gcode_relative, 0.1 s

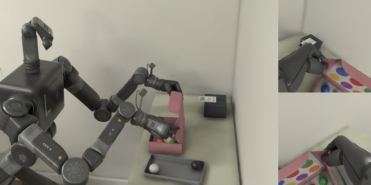R 631 -20 955, 57 62 -54, 73 -68 -1, 0, tips 14 42 123, 17 53 126, 7 44 66, -10 40 59, -21 40 53. L 627 232 955, 61 -60 -51, -70 -71 0, 0, tips 14 -40 123, 16 -52 126, 7 -44 67, -10 -40 59, -21 -40 54. Base. Camera 746 -1181 1727, -19 87 -46, 98 19 -5

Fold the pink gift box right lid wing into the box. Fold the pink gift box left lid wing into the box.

T1 G91 G1 X-3.9 Y5.1 Z-0.5 A-0.9 B0.7 C-3.3 S0.0
T1 M100 (thumb) 0.9 -1.2 0.6
T2 G91 G1 X-3.8 Y-5.4 Z-0.5 A-0.2 B-0.2 C3.9 S0.0
T2 M100 (thumb) -0.1 1.1 0.4
T2 M100 (middle) 0.0 0.0 -0.9
T2 M100 (ring) 0.0 -1.0 -1.2
T2 M100 (little) -0.3 -1.3 -1.0
